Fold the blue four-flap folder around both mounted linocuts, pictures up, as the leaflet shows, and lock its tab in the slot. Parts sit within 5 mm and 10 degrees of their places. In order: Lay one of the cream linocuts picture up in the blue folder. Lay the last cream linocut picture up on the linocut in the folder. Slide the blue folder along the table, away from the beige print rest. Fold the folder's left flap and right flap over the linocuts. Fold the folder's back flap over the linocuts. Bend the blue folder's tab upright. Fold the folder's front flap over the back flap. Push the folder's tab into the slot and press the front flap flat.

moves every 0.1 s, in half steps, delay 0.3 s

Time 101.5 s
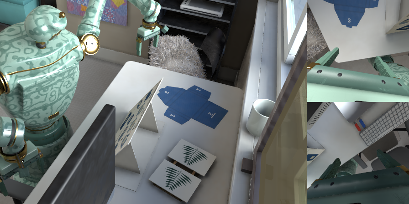C541 R418708388501600500433500426110e353676408 L510704583500600500434500425110e452638626

hold
L519506487495510497500e531526517
L551518465486526495500e578572538
R500498502 L574528450480536495500e604594538
L579530445480538493500e599586516
L575528444479538491500
L575526444479540491500
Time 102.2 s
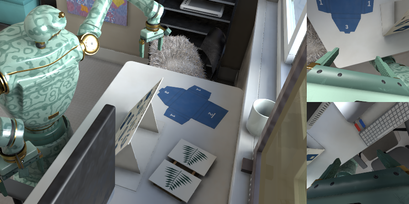C541 R419708388501600500433500426110e353676408 L519707577501600492423496437110e465650631

L578528441477542491500
L578528441477540491500
L576526442477538491500
L574526442479538491500
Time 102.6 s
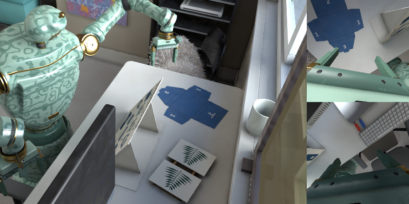C541 R418708388501600499433500426110e353676408 L535713564502597476408492463110e483666629

L574526442479540491500
L576524440477540489500
L570522441477536489500
L561520448479532491500e547518431
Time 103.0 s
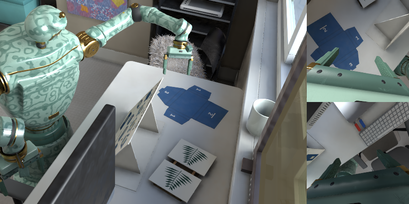C541 R418708388501600499433500426110e353676408 L551719553497593462401493491110e496671619

L552518454484530492500e544542437
L534514471488520495500e531542459
L513506486
L501498496
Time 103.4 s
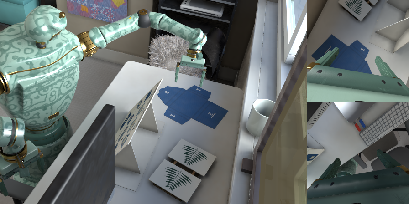C541 R418708388501600499433500426110e353676408 L564724543491587451401498516110e506674603

hold
hold
hold
hold
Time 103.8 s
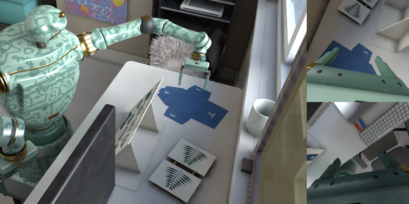C541 R418708388501600500433500426110e353676408 L566725541490586450402500519110e507677601

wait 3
L498498500
hold
hold
L499502502501498479500
L497504503500498461496
L494502501500498451500
L496502501502498450495
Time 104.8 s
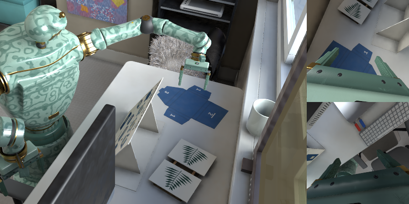C541 R418708388501600500433500426110e353676408 L566725541491586450402501519110e506677604

L498502500502498450500
L498502500502498452500
L496500501502498450500
L496500501500498451496
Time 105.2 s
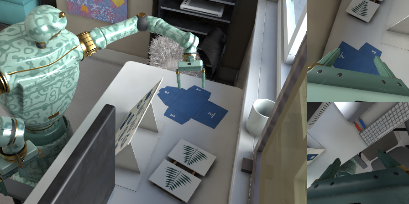C541 R418708388501600500433500426110e353676408 L565726541523584450408535518104e499683619

L496500501500498451500
L496498501502496450500
L496496501502496450500
L496496501502498450495
